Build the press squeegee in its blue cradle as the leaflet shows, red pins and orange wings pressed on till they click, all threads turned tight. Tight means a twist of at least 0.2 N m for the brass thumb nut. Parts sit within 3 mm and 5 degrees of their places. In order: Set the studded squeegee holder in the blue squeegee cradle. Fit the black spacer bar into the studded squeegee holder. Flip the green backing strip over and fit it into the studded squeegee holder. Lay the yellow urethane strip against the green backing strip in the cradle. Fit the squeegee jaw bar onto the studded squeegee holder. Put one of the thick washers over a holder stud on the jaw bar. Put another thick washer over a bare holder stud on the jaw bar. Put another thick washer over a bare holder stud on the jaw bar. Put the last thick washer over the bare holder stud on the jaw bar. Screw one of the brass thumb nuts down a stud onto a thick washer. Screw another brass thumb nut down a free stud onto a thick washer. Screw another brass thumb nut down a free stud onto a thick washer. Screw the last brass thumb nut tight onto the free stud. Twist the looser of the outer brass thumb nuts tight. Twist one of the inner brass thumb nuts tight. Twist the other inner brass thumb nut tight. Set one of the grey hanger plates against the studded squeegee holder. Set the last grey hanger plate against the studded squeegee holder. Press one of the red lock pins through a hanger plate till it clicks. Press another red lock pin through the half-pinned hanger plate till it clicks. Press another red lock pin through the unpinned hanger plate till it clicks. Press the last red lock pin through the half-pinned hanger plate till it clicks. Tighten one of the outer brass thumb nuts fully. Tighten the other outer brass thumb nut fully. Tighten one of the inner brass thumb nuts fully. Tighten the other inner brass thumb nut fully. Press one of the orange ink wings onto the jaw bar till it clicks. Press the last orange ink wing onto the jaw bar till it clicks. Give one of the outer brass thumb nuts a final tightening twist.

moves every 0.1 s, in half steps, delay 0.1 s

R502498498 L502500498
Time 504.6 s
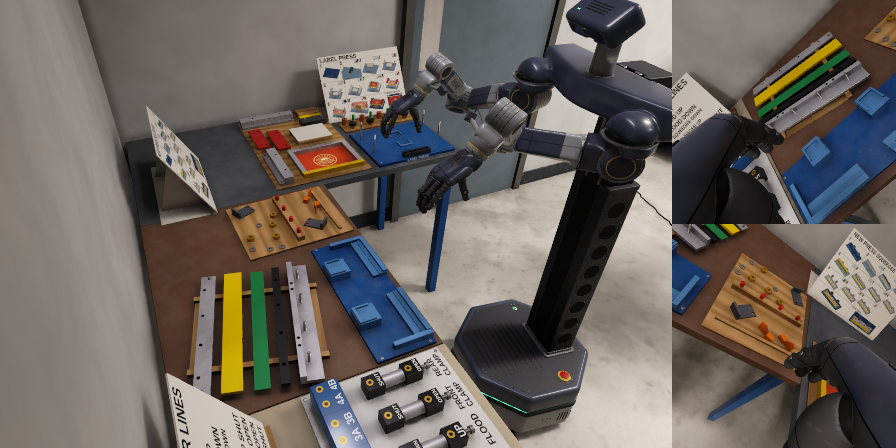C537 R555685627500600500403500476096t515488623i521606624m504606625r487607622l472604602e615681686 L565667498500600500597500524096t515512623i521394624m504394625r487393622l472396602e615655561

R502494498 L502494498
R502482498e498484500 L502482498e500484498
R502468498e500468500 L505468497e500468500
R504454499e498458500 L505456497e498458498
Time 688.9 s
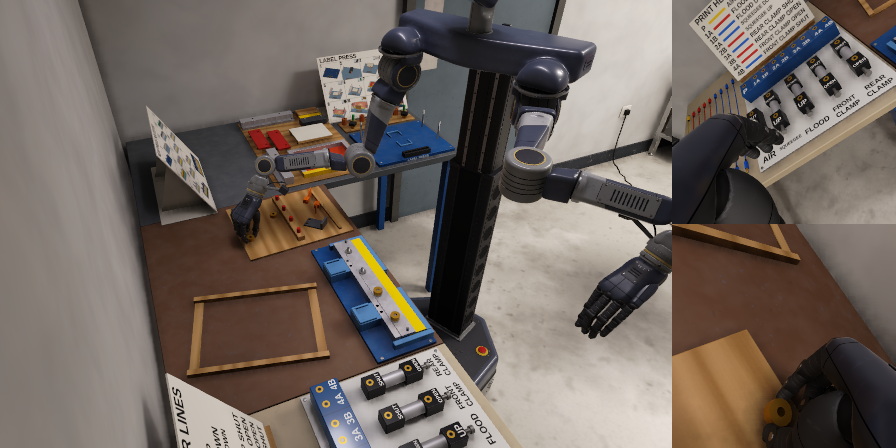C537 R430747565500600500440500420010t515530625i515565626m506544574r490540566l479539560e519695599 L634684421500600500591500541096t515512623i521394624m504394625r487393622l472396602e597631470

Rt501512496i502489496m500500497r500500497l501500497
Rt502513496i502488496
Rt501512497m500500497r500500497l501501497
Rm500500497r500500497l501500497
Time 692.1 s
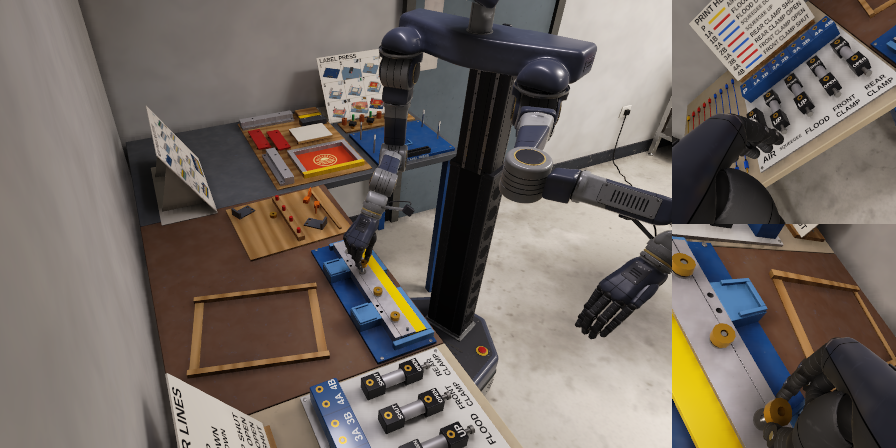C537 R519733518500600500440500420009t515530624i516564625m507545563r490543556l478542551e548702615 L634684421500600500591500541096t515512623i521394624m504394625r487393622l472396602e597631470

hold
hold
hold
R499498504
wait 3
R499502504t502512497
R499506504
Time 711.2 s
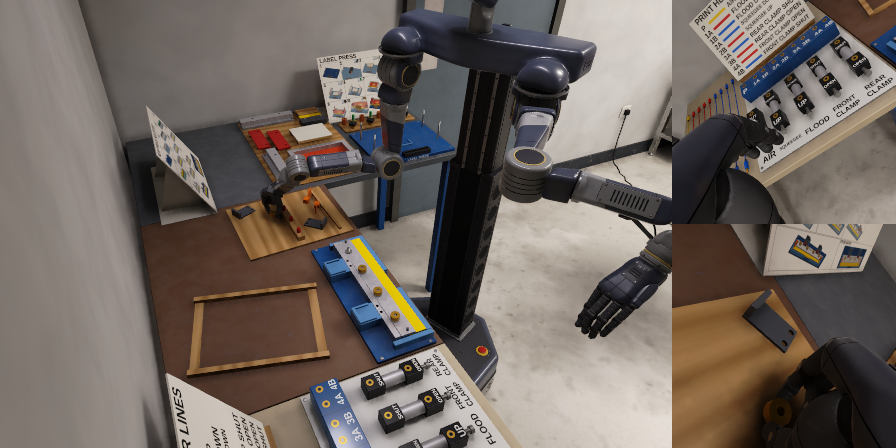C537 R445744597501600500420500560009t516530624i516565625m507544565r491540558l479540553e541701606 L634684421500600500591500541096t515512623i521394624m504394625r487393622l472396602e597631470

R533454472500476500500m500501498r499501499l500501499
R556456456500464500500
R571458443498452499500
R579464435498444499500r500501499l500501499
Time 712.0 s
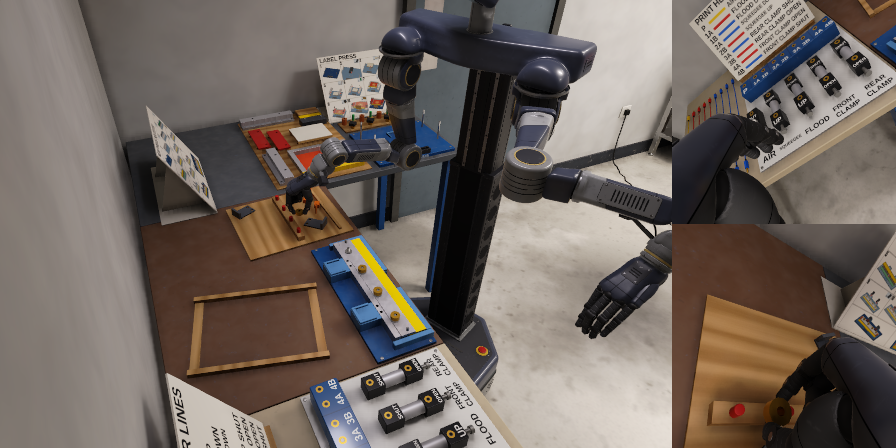C537 R472728574500600501400500498010t516530624i516565625m507545563r490542556l478542551e557701619 L634684421500600500591500542096t515512623i521394624m504394625r487393622l472396602e597631470

R580486431498442499500
R582488431498442499500
R582492431498442499500
R580498431501442498500
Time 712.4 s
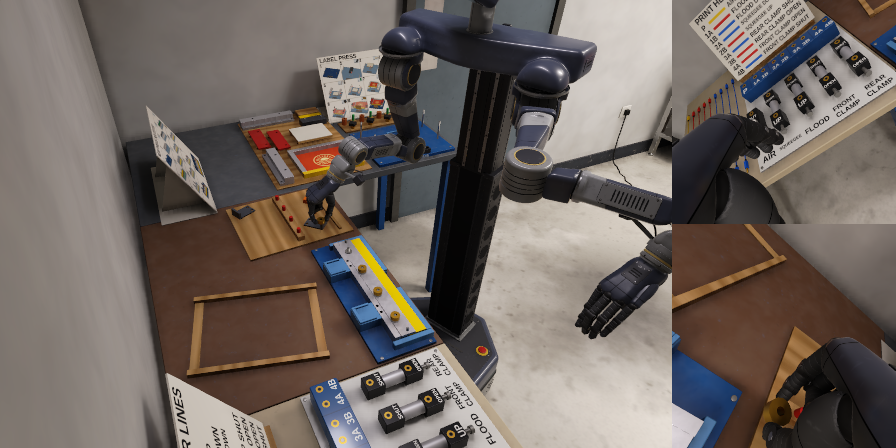C537 R490725558499600500411499455010t516530624i516565625m507545563r490542556l478542551e561699626 L634684421500600500591500541096t515512623i521394624m504394625r487393622l472396602e597631470

R577506434501444498500
R568518441498452499500
R555528454498462499500
R532534475498478499500
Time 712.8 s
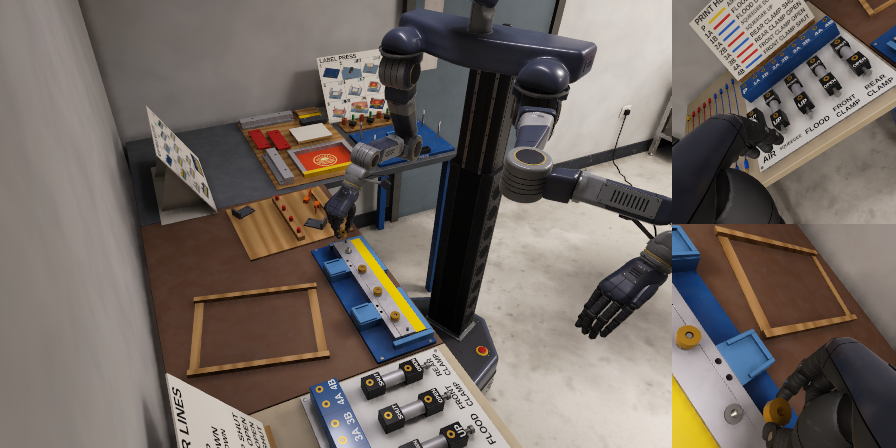C537 R506728544500600500435500424010t516530624i516565625m507545563r490542556l478542551e559699629 L634684421500600500591500541096t515512623i521394624m504394625r487393622l472396602e597631470

R511534493498492499500
R501522503
hold
hold
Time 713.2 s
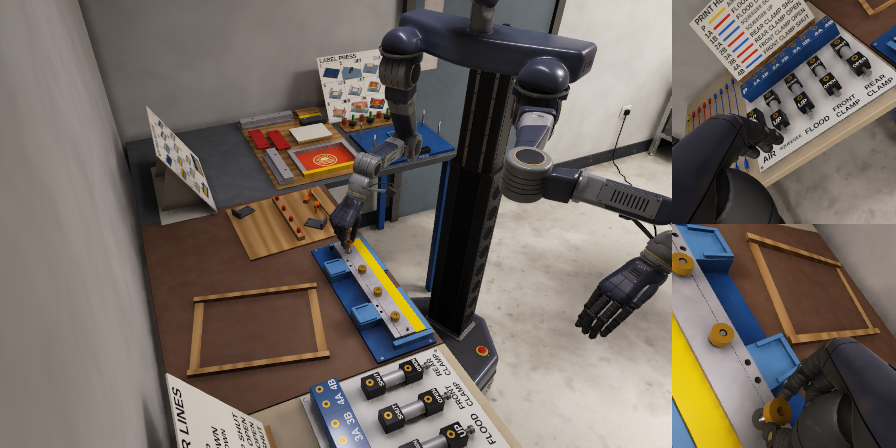C537 R509733541500600500440500420010t516530624i516565625m507545563r490542556l478542551e560698630 L634684421500600500591500541096t515512623i521394624m504394625r487393622l472396602e597631470

hold
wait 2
R499504504
R499508504
R499508504
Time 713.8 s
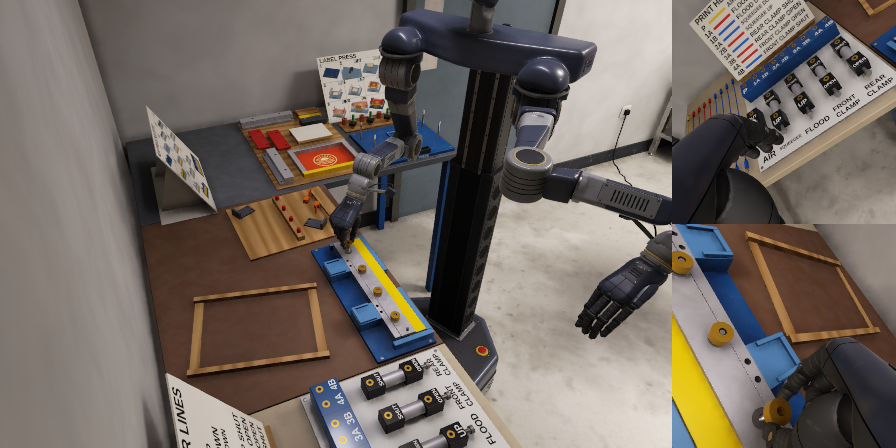C537 R508734541500600500440500420010t516530624i516565625m507545563r490542556l478542551e560698630 L634684421500600500591500541096t515512623i521394624m504394625r487393622l472396602e597631470

R501508503
R501510503
R501512503
hold
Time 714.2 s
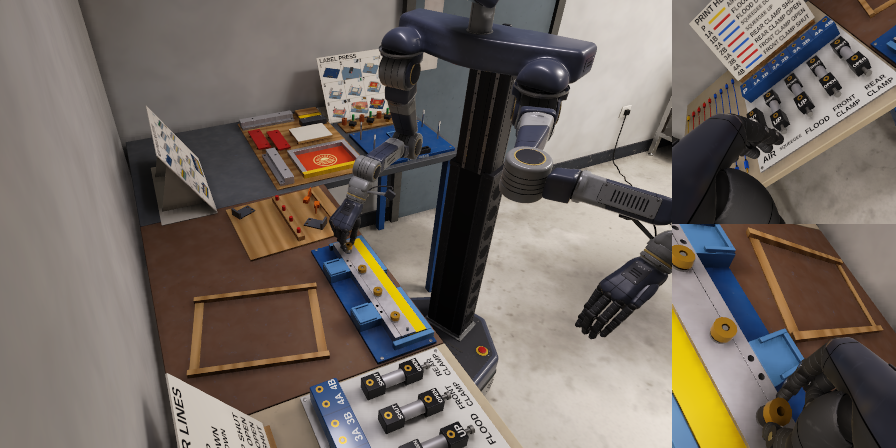C537 R508736541500600500440500420010t516530624i516565625m507545563r490542556l478542551e560698631 L634684421500600500591500541096t515512623i521394624m504394625r487393622l472396602e597631470

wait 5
R499498504
hold
hold
Rt500507498i500493498r500501500
Rt500501500i500499500r500501500
Rt500499500i500501500r500499500
Rt500498500i501502500r500499500
Rt500497500i500503500
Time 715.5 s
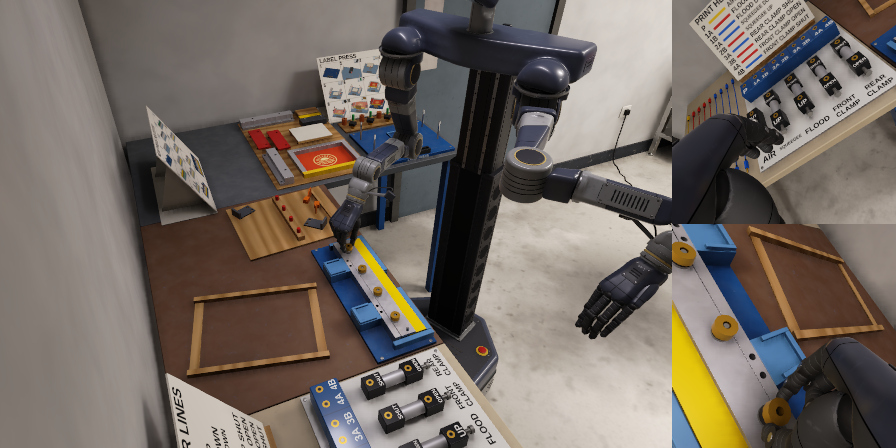C537 R508737542500600500440500420012t516528624i515566626m507545563r490542556l478542551e560698631 L634684421500600500591500541096t515512623i521394624m504394625r487393622l472396602e597631470

Rt500497500
Rm500500502r500500501l500499501
Rt500498500m500499505r500498503l501497503
R502498494m500498507r500499506l501498505
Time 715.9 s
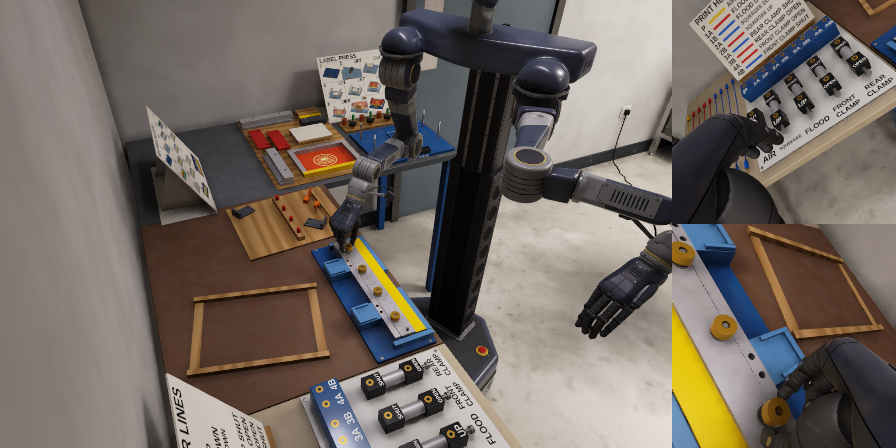C537 R508737542500600500440500420016t516526624i515569626m507545564r490541557l478541551e560698631 L634684421500600500591500541096t515512623i521394624m504394625r487393622l472396602e597631470

R502498477m499499507
R498500465m499500506r500500503l500500502
R489500464500500500500t500501500m500500502r500500502l500500502
R476498472m500500502r500500502
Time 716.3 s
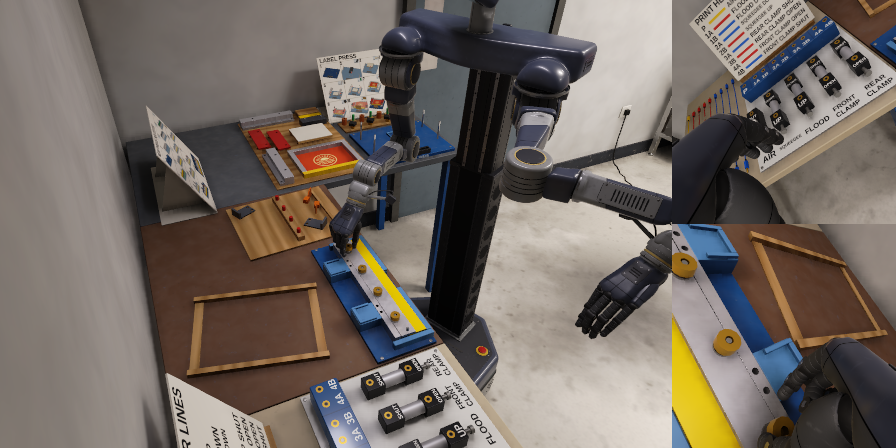C537 R508737536500600500440500420022t516519625i515569626m506543572r490540562l479539556e558699628 L634684422500600500591500541096t515512623i521394624m504394625r487393622l472396602e597631470

R461498484t498508499r500500502
R457498502t495509499r500500502l500500502
R468500529t492507499
R488502545t492502499
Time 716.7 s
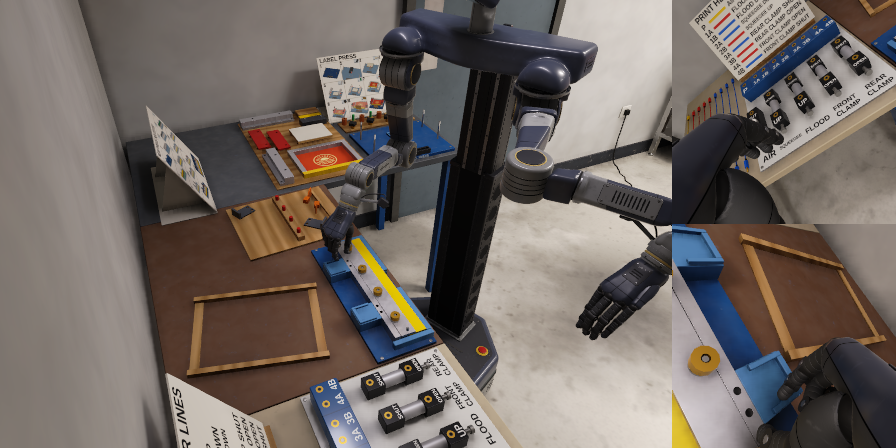C537 R502737533500600500440500420014t517527624i515569626m506543573r490540565l478539558e554701621 L634685421500600501591500542096t515512623i521394624m504394625r487393622l472396602e597631470

R511500542t496498500
R525500532t498495500
R533500516t501495501
R533500497t503496501
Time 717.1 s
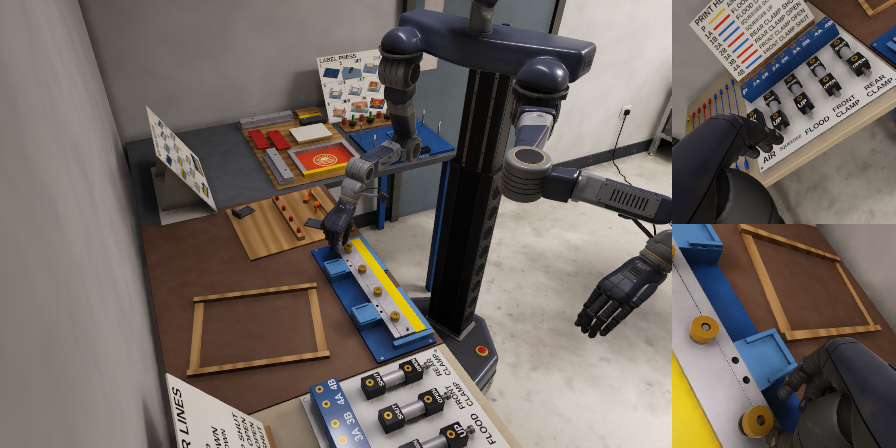C537 R504737541500600500440500420014t511527624i515569626m506543573r490540565l478539559e559699627 L634684422500600500591500541096t515512623i521394624m504394625r487393622l472396602e597631470

R524500479t504497501
R509500469t504500500
R492500468t505503500
R478498471
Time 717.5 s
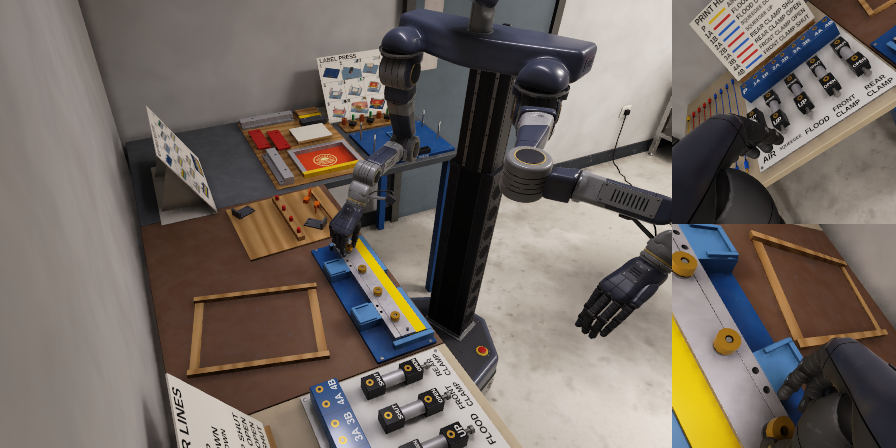C537 R508737537500600500440501420023t512518625i515569626m506543573r490540565l478539559e558699627 L634684422500600500591500541096t515512623i521394624m504394625r487393622l472396602e597631470

R462498482t502510499
R455500501t498511499
R465500526t494510498
R486500544t492504499
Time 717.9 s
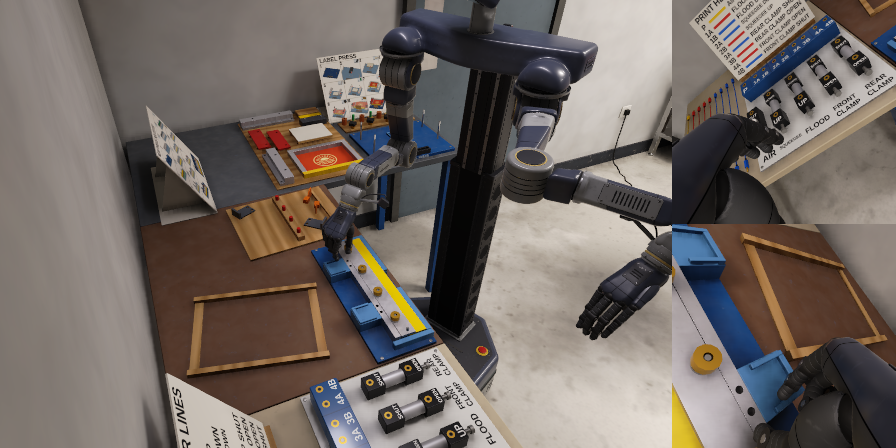C537 R502737533500600500440500420014t521527624i515569626m506543573r490540565l478539559e554701622 L634685421500600501591500542096t515512623i521394624m504394625r487393622l472396602e597631470

R507500545t493499500
R521502535t494494501
R533504520t497490502
R535502502t500489502
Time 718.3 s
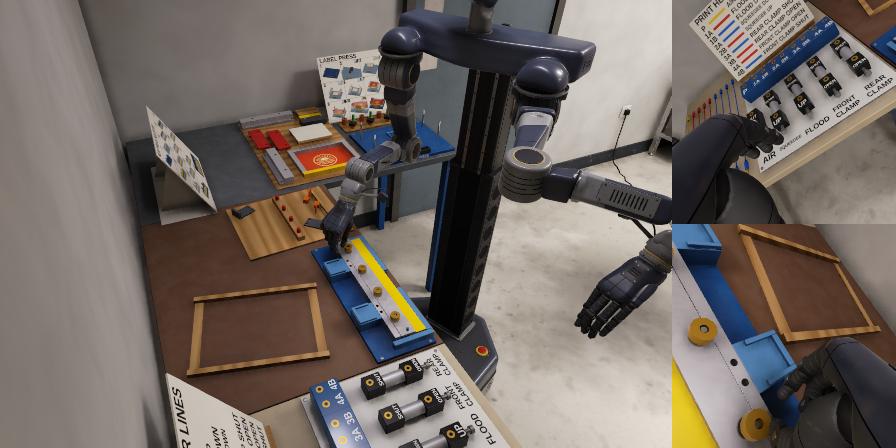C537 R504737540500600500440500420008t511533622i515569626m506543573r490540565l478539559e559699627 L633684422500600500591500541096t515512623i521394624m504394625r487393622l472396602e597631470

R526500480t503490502
R511500468t506495501
R496500464t507499501
R478500471t507505500
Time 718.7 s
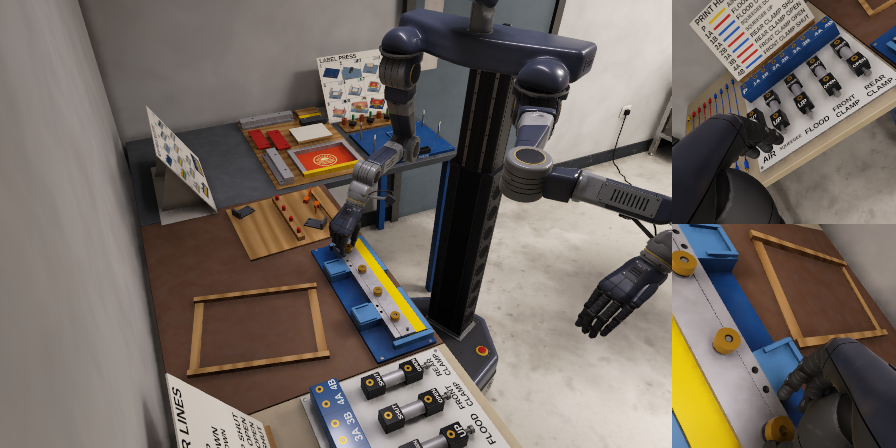C537 R508737537500600500440500420024t510517625i515569626m506543573r490540565l478539559e558699627 L634684422500600500591500542096t515512623i521394624m504394625r487393622l472396602e597631470

R462500482t505510500
R457500502t501513499
R467500527t496513499
R481500542t492511499
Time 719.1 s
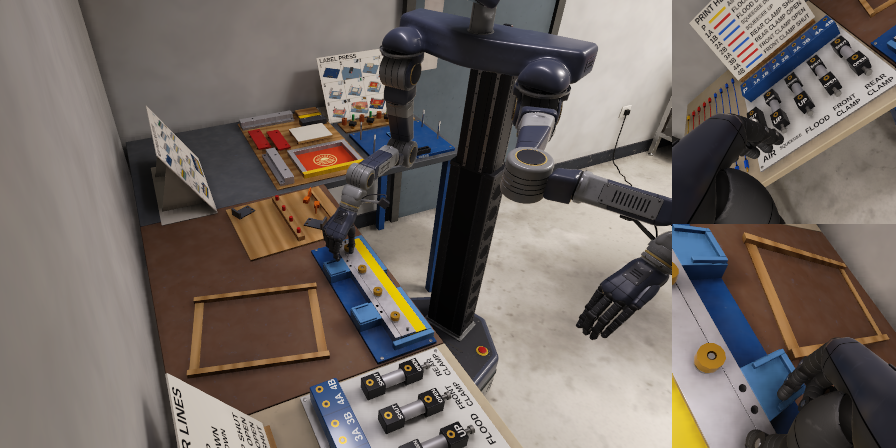C537 R503737533501600500440500420019t527522625i515569626m506543573r490540565l478539559e554701622 L634685421500600501591500542096t515512623i521394624m504394625r487393622l472396602e597631470

R500500547t487503499
R520504539t488495501
R534504523t490489502
R537502503t495485503
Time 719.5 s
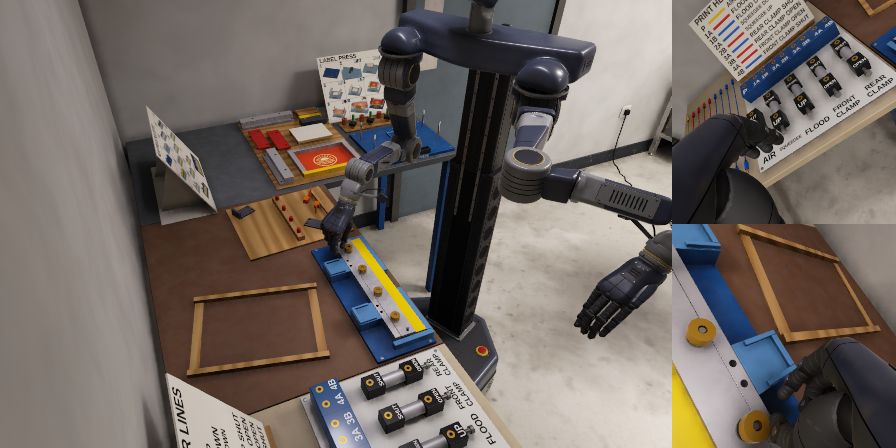C537 R503737540500600500440500420003t514538621i515569626m506543573r490540565l478539559e559699627 L633684421500600500591500541096t515512623i521394624m504394625r487393622l472396602e597631470

R530502481t500485503
R513502469t506490502
R496500464t509496501
R479500469t510503500
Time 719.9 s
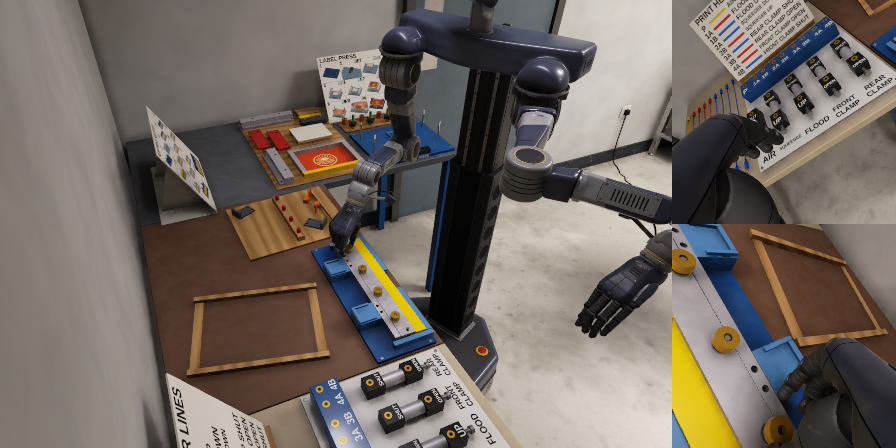C537 R508738537500600501440500420027t507514625i515569626m506543573r490540565l478539559e558699627 L634684422500600500591500541096t515512623i521394624m504394625r487393622l472396602e597631470

R464500481t509510500
R458500498t505517499
R464498523t497521498
R477500541t493519498
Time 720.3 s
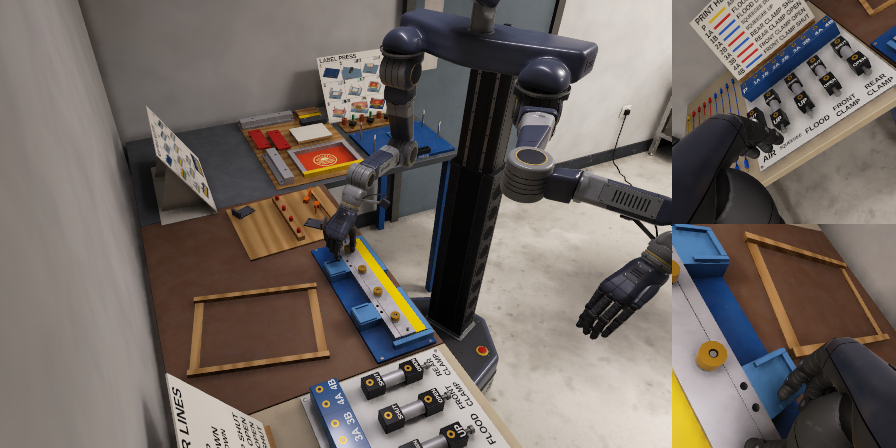C537 R504738533501600500440501420029t528512625i515569626m506543573r490540565l478539559e555701622 L634685421500600501591500542096t515512623i521394624m504394625r487393622l472396602e597631470

R493500544t489518498
R505500540t484514498
R516500531t482508499
R520500522t479500501
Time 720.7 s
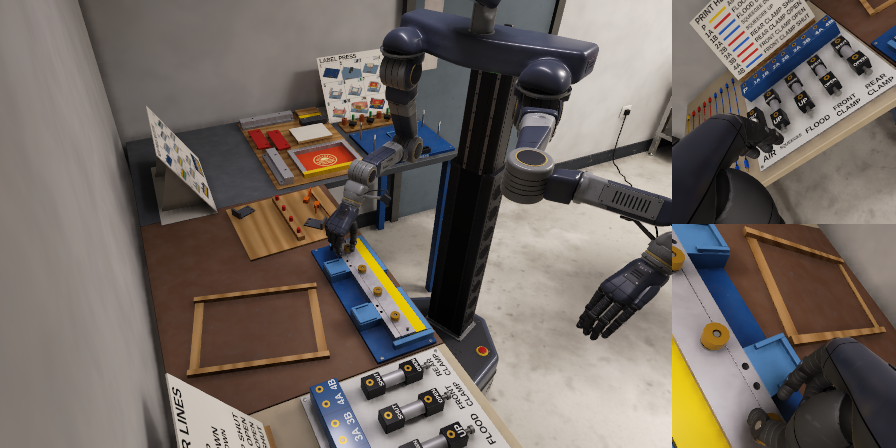C537 R506738539501600500440500420006t533535621i515569626m506543573r490540565l478539559e559699627 L634685421500600501591500542096t515512623i521394624m504394625r487393622l472396602e597631470

R509498516t478496501
Rt477497499
Rt483499498
Rt492498499
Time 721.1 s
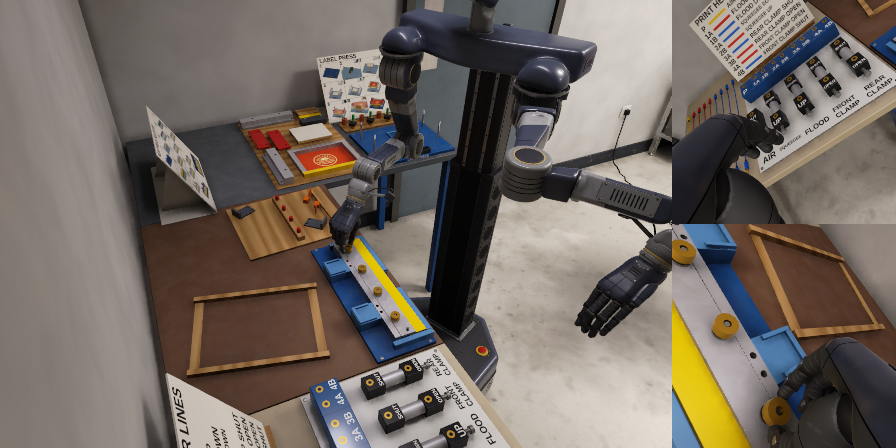C537 R508738542500600500440500420011t507530622i515569626m506543573r490540565l478539559e561698630 L633684422500600500591500541096t515512623i521394624m504394625r487393622l472396602e597631470

Rt507495502
Rt511495503r500500501
R503500503t511497502m500500501
hold
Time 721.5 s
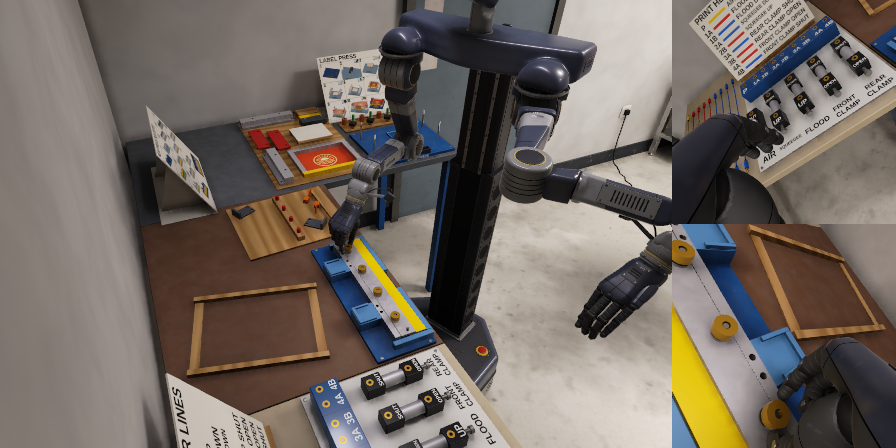C537 R508738541500600500440500420016t511525624i515569626m506543573r490540566l478539559e561698630 L634684421500600501591500541096t515512623i521394624m504394625r487393622l472396602e597631470

hold
hold
R500500483
R499500466
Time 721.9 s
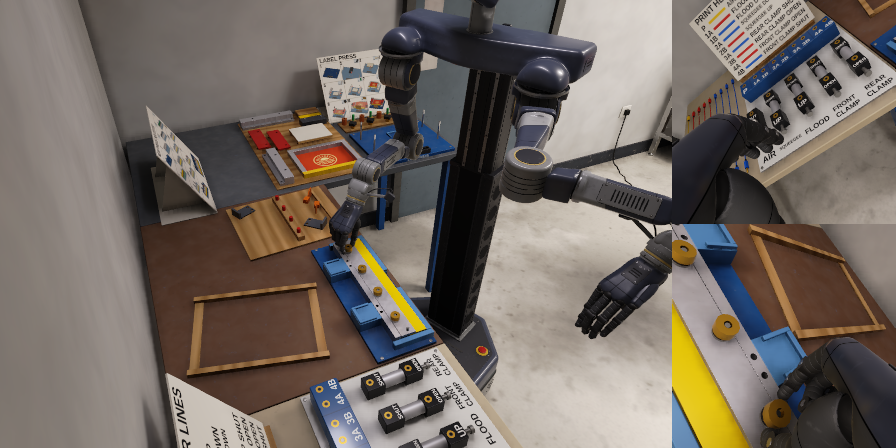C537 R508738541500600500440500420016t515525624i515569626m506543574r490540566l478539559e561698630 L634684421500600500591500541096t515512623i521394624m504394625r487393622l472396602e597631470

R492500463
R482498468
R467498480t499508499
R457500495t497509499
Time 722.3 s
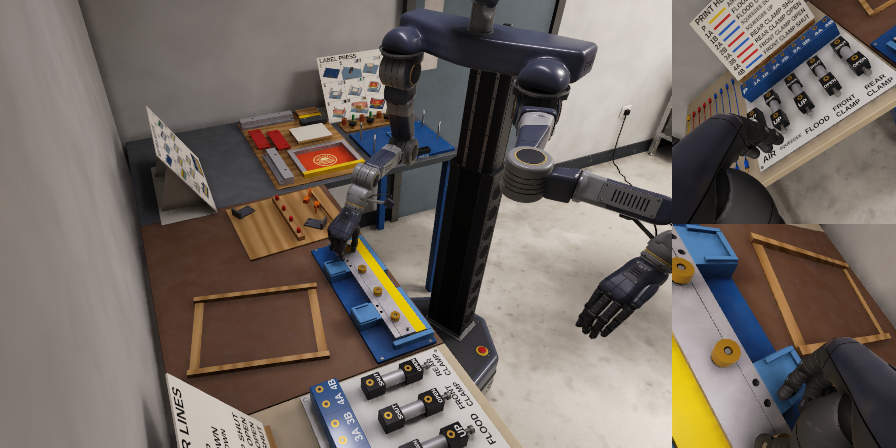C537 R507738533501600500440501420022t519519625i515569626m506543574r490540566l478539559e556700624 L634684421500600500591500542096t515512623i521394624m504394625r487393622l472396602e597631470

R463500521t494507499
R481500540t493503499
R504500544t496500500
R520504539t498497500
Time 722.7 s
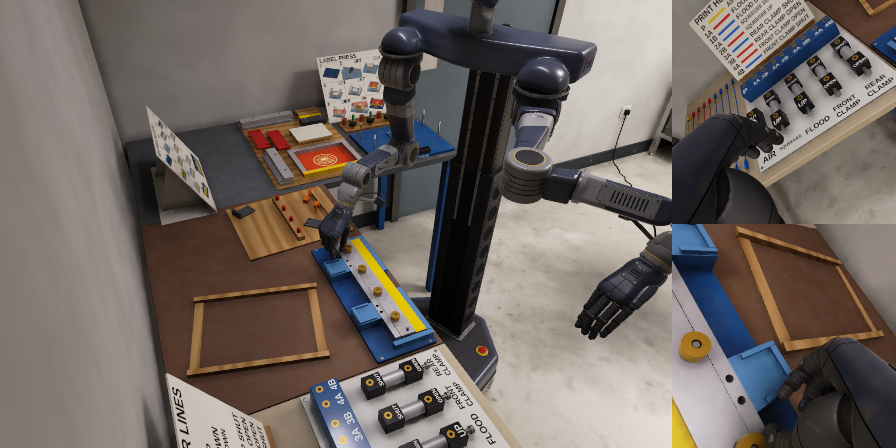C537 R501738537500600500440500420012t514530623i515569626m506543574r490540566l478539559e556700623 L633684421500600500591500541096t515512623i521394624m504394625r487393622l472396602e597631470

R534502525t500494501
R542500513t502494501
R542502508t504495501
R531502513
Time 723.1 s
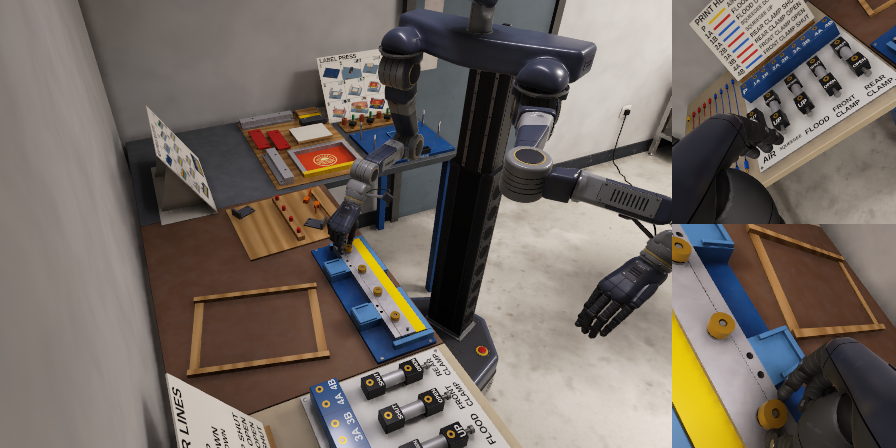C537 R508738541500600500440500420016t512525624i515569626m506543574r490540566l478539559e561698629 L634684422500600500591500541096t515512623i521394624m504394625r487393622l472396602e597631470

R499502525t502499500
R472502530t501501500
R468502506
R483500471i500495499
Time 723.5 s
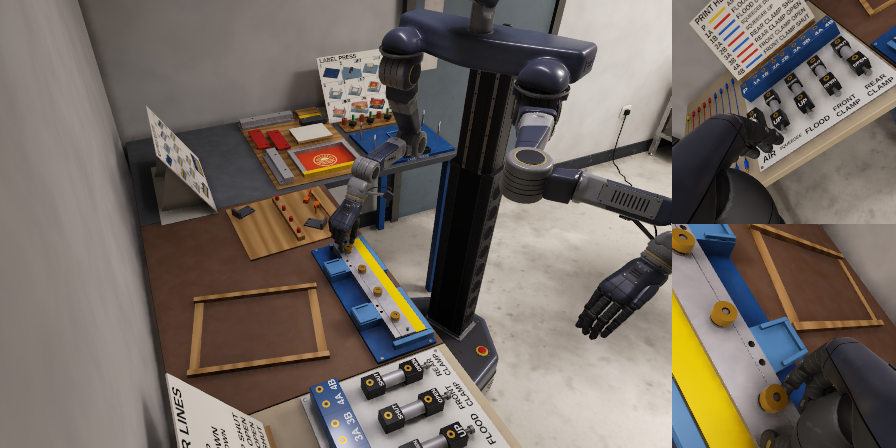C537 R507739545500600500440500420018t515524624i515571626m506543574r490540566l478539559e563697632 L634684421500600501591500542096t515512623i521394624m504394625r487393622l472396602e597631470

R509498457i499499499
R532500465
R534498499i500501500
R517498536t503506499
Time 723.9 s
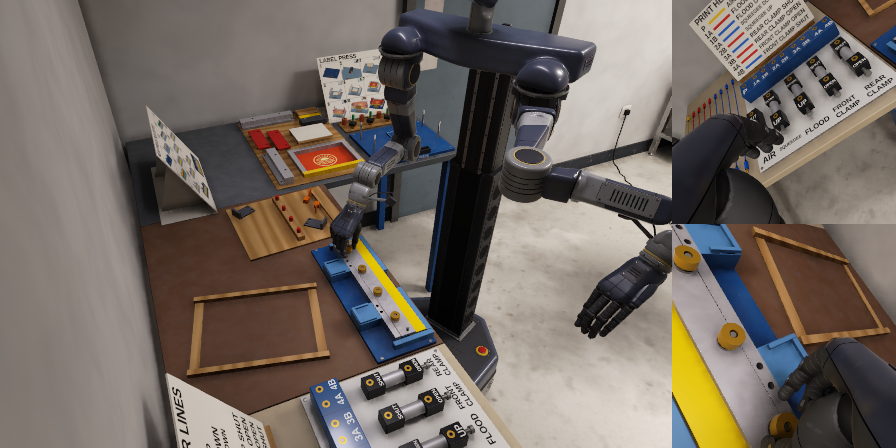C537 R510739537500600500440500420019t514522625i515569625m506543574r490540566l478539559e559699628 L633684421500600500591500541096t515512623i521394624m504394625r487393622l472396602e597631470

R489500549t501502500
R467500539
R466502507t500499500
R484502469i500495500
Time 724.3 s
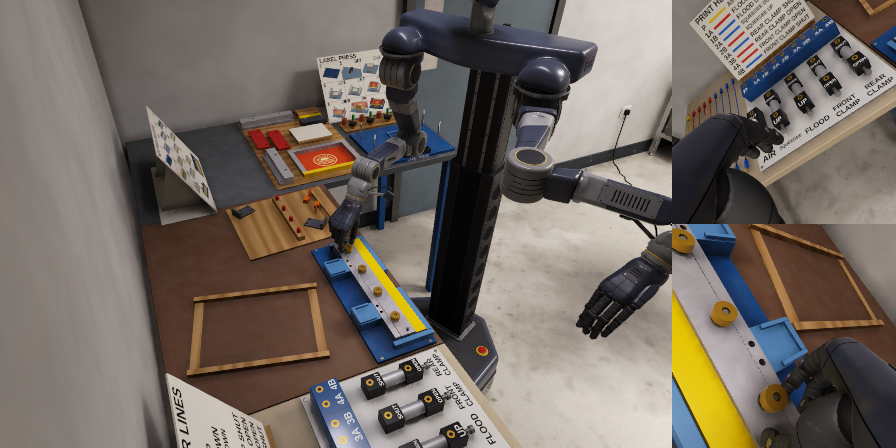C537 R507739545500600500440500420017t515525624i515571625m506543574r490540566l478539559e563697632 L634684421500600500591500542096t515512623i521394624m504394625r487393622l472396602e597631470

R510500455i500498500
R531498466i500499500
R534498499t504505500
R519498536t504507500
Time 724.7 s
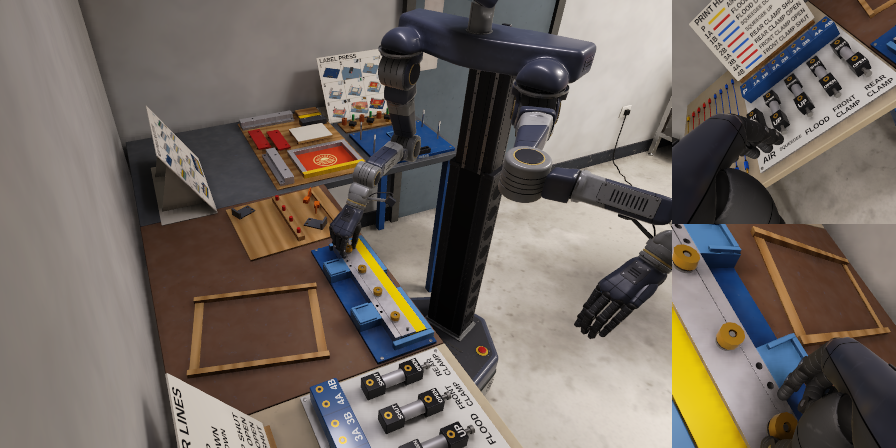C537 R509739538500600500440500420020t514521624i515569625m506543574r490540566l478539559e559699628 L633684421500600500591500541096t515512623i521394624m504394625r487393622l472396602e597631470

R491500550t501502500
R467500539
R466502507
R484500469i499495499
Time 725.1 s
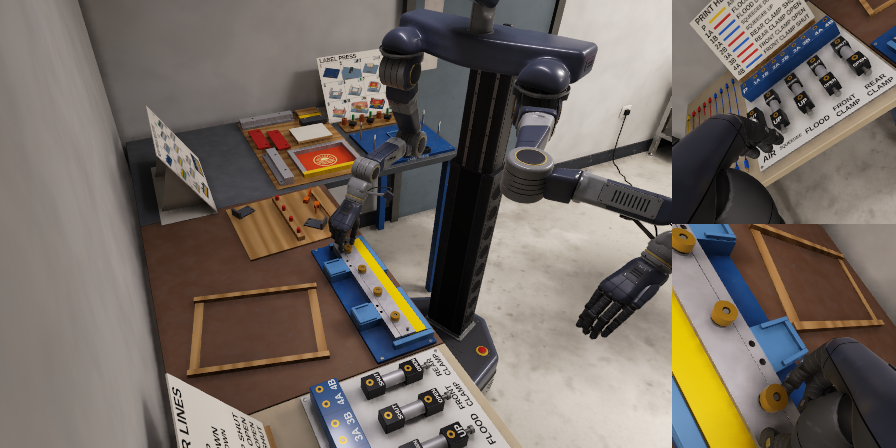C537 R507739545500600500440500420017t516525624i515571626m506543574r490540566l478539559e563697632 L634684421500600500591500542096t515512623i521394624m504394625r487393622l472396602e597631470

R510498455i499499500
R534498465
R534498501
R517498536t503506500
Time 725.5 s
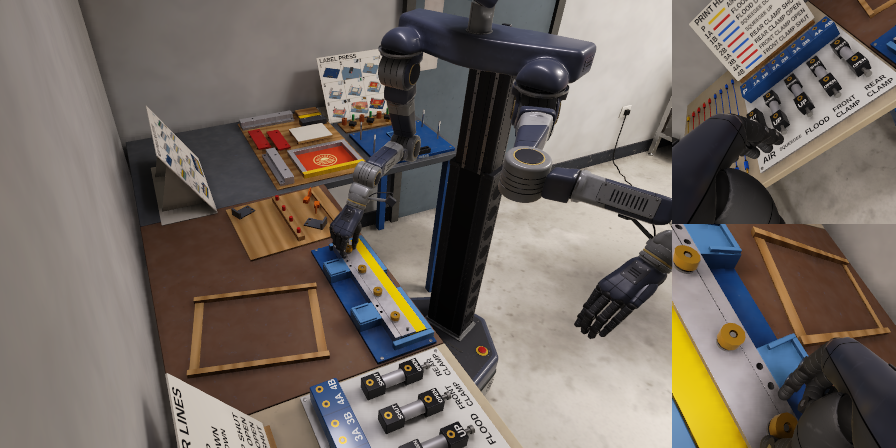C537 R509739538500600500440501420022t513519625i515570626m506543574r490540566l478539559e559699628 L633684421500600500591500541096t515512623i521394624m504394625r487393622l472396602e597631470

R489500549t500502500
R467500539
R468502508i501496499
R484500469t500499500i501496499
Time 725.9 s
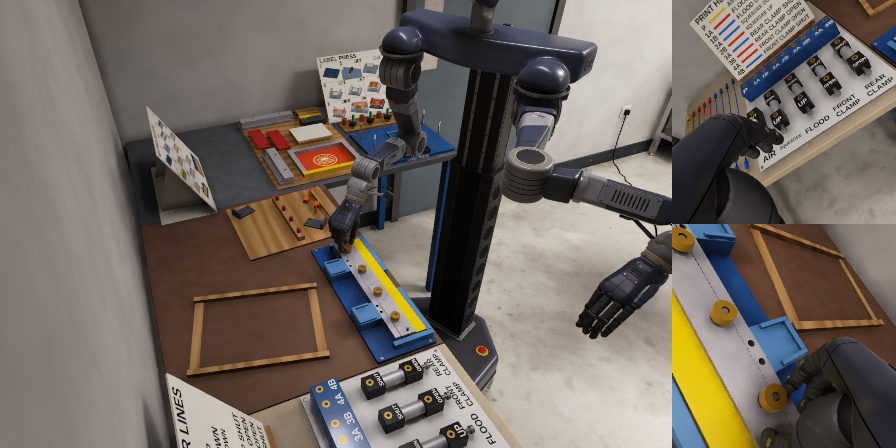C537 R507739545500600500440500420017t515525625i515571626m506543574r490540566l478539559e563697632 L634684421500600500591500542096t515512623i521394624m504394625r487393622l472396602e597631470

R510500455i500499500
R534500465
R536498500t504504499
R519498536t504507499
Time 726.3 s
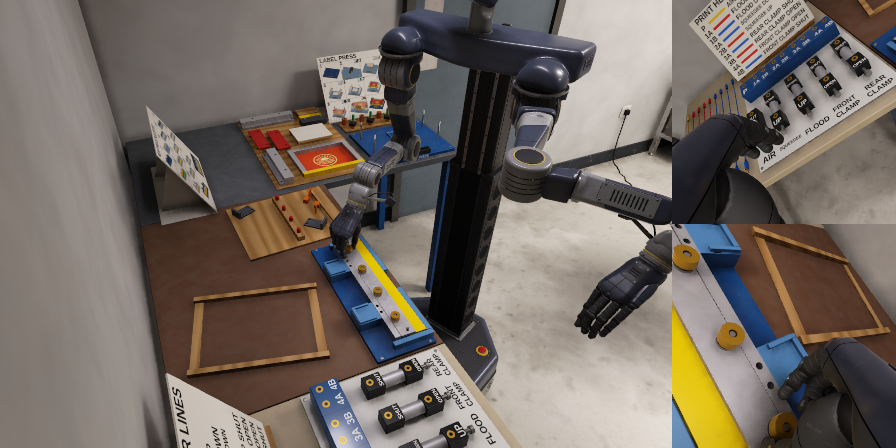C537 R510739538500600500440500420020t514521625i515570626m506543574r490540566l478539559e559699628 L633684421500600500591500541096t515512623i521394624m504394625r487393622l472396602e597631470

R489500549t501502500
R467500539
R466502507
R484500469i500495499
